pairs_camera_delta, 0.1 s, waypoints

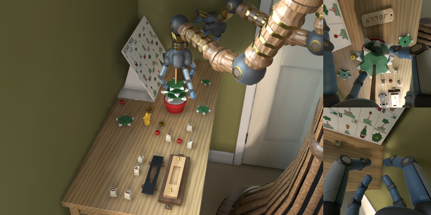R 197 -361 1820, -45 36 82, 69 -44 58, 51, tips 0 -35 179, 35 0 179, 0 35 179, -35 0 179. L 72 -114 1617, 0 80 61, 90 -26 34, 91, tips 0 55 179, 142 0 161, 0 -55 179, -145 0 159. Base. Camera 1034, 0 -80 -60

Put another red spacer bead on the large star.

R: position x=+0 y=+0 z=+0 rotation rx=-0.4 ry=+0.1 rz=-0.1 grip=+1 thumb thumb_x=+0 thumb_y=-1 thumb_z=+0 index index_x=+0 index_y=+0 index_z=-1 middle middle_x=+0 middle_y=+0 middle_z=+0 ring ring_x=+0 ring_y=+0 ring_z=+0 | L: position x=+1 y=-1 z=-1 rotation rx=+0.0 ry=+0.8 rz=+0.3 grip=-4 thumb thumb_x=+0 thumb_y=-4 thumb_z=-1 index index_x=+4 index_y=+0 index_z=-3 middle middle_x=+0 middle_y=+3 middle_z=+0 ring ring_x=-2 ring_y=+0 ring_z=-1 | base forward=+0 left=+0 turn_left=+0.0
